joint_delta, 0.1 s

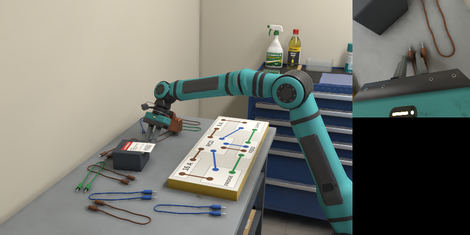R joints 36 22 83 32 74 86, 788 -394 18, 34 39 -86, 75 -66 0, 24. Base. Camera 721 1123 703, -3 -93 -35, -100 4 -1

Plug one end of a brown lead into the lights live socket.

R500500500500500500476 B500500500
